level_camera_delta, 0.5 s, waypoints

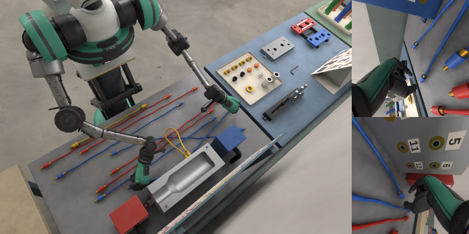R -89 1025 174, -63 74 -25, 37 1 -93, 14, tips 15 26 125, 16 68 125, 6 43 74, -10 40 66, -22 39 59. L 429 1016 604, 47 75 48, -72 1 69, 14, tips 15 -26 124, 16 -68 126, 7 -43 74, -10 -40 66, -21 -39 59. Base. Camera 1068, 9 89 46, 99 -10 0

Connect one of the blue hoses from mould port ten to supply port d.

R500504499500500500501t500500500i500499500m500500500r500500500l500500500 L502504502500500500499t500501500i500500500m500500500r500500500l500500499 B500500500
